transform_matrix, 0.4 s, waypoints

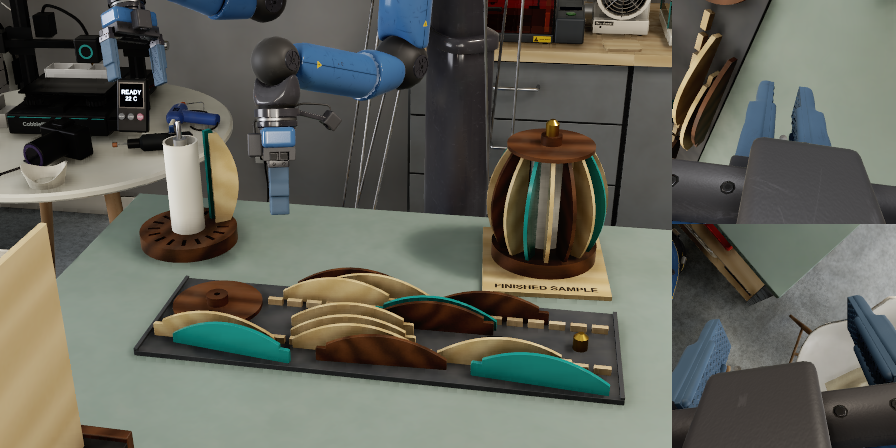R 549 23 1072, 3 53 -85, 85 43 31, 94. L 405 455 966, 11 31 -94, -20 -93 -32, 17. Base. Camera 755 1780 1593, -28 -85 -43, -94 33 -2
right matrix: -0.530 0.848 0.034 0.549 0.727 0.433 0.533 0.023 0.437 0.307 -0.845 1.072; gripper: 0.094
left matrix: 0.975 -0.195 0.107 0.405 -0.219 -0.925 0.309 0.455 0.039 -0.325 -0.945 0.966; gripper: 0.017
base: 0.000 0.000 0.000

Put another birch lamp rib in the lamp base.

right matrix: -0.530 0.848 0.033 0.549 0.727 0.433 0.533 0.023 0.437 0.306 -0.845 1.072
left matrix: 0.899 -0.418 -0.132 0.397 -0.385 -0.897 0.217 0.600 -0.209 -0.145 -0.967 0.955
